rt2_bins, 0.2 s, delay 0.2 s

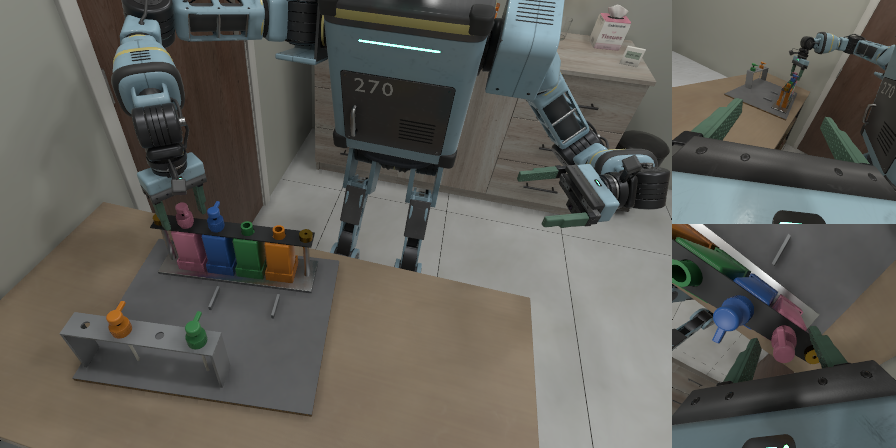R 503 -342 958, 0 0 -100, 85 -53 0, 68. L 331 323 1052, 38 -92 -7, -92 -39 8, 110. Base. Camera 1041 139 1560, -70 -20 -69, -30 95 3

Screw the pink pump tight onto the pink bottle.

0 128 128 128 128 128 213 97 128 128 128 128 128 128 0 128 128 128
